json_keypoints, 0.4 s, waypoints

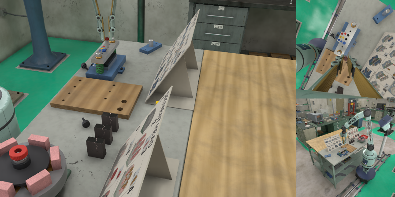R 346 -434 1059, -2 -1 -100, 35 -94 1, 16. Base. Camera -727 -860 1515, 81 18 -56, 24 -97 2
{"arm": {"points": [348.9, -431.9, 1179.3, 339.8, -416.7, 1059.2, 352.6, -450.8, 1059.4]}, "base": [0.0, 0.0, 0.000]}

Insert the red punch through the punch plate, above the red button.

{"arm": {"points": [441.9, -397.6, 1174.4, 438.4, -388.2, 1054.4, 445.5, -406.9, 1054.4]}}
